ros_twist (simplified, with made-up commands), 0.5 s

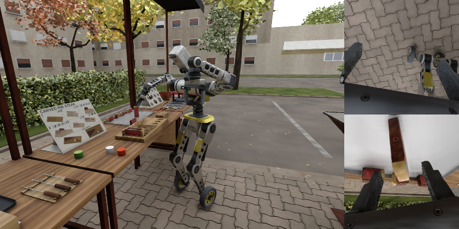R 283 -513 128, 48 -21 -85, 39 92 0, 58. L 464 419 323, 0 0 -100, 0 -100 0, 110. Base. Camera 1239 1118 518, -64 -73 -26, -75 66 -1

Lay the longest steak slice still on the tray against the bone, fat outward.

right_twist: {linear: {x: 0.001, y: 0.000, z: -0.054}, angular: {x: 0.00, y: 0.00, z: 0.00}}
right_gripper: {position: 0.050}
left_twist: {linear: {x: 0.000, y: 0.000, z: 0.000}, angular: {x: 0.00, y: 0.00, z: 0.00}}
left_gripper: {position: 0.110}
cmd_vel: {linear: {x: 0.000, y: 0.000}, angular: {z: 0.000}}
